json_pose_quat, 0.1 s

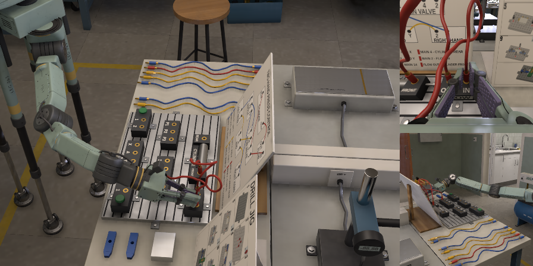R 1040 -164 82, 76 52 -39, 57 -82 -1, 12. Base. Camera 1672 -865 1199, -48 56 -68, 77 64 -2
{"arm": {"position": [1.040, -0.164, 0.082], "rotation": [0.165, -0.798, -0.246, -0.525], "gripper": 0.012}, "base": [0.000, 0.000, 0.000]}

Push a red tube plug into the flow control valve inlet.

{"arm": {"position": [1.042, -0.163, 0.065], "rotation": [0.165, -0.802, -0.247, -0.518], "gripper": 0.000}}
